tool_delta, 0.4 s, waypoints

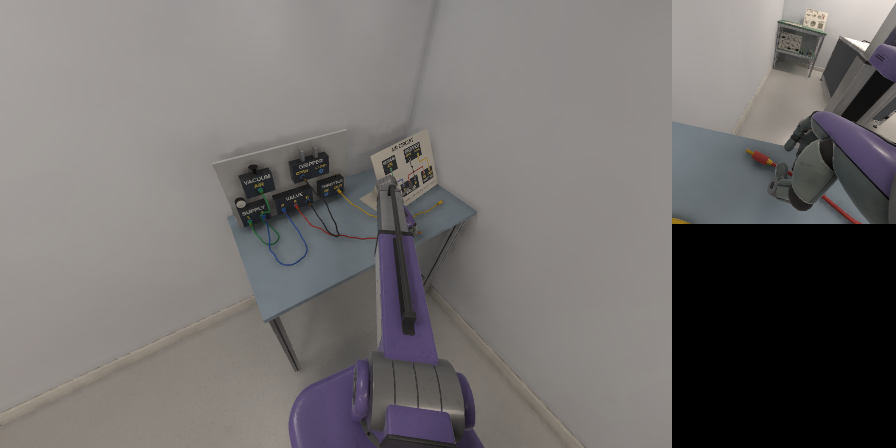R 320 735 680, 37 91 19, 30 7 -95, 5, tips 17 30 104, 18 66 105, 6 36 87, -8 31 79, -18 32 71. Base. Camera 775, 0 72 69, 100 0 0

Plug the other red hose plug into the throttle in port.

R510507556498500507501t499500500i500500500m500500500r500500500l500500501 B500500500
